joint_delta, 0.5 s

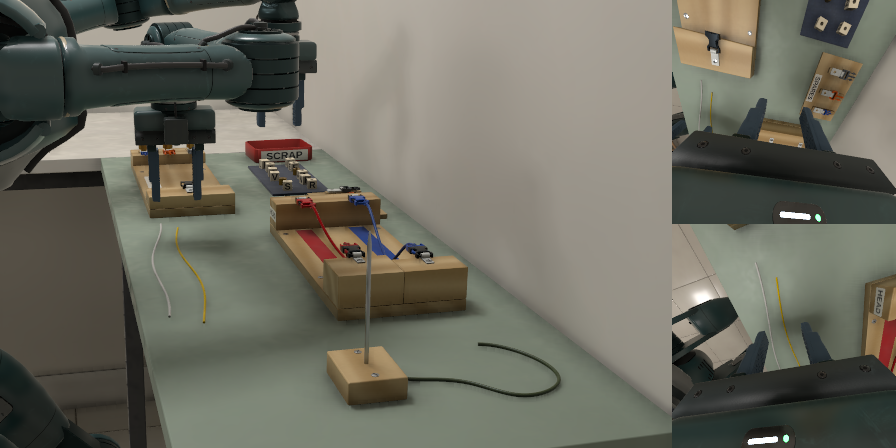R joints 89 -8 -90 98 -91 90 20, 293 129 874, 0 0 -100, 100 -7 0, 47. L joints 100 52 -90 98 97 -97 135, 475 262 953, 0 0 -100, 100 -1 0, 47. Torso joints 311. Base. Camera 120 -1278 1222, 27 92 -27, 96 -28 2

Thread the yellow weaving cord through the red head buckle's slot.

R485516480521484486503471 B500500500
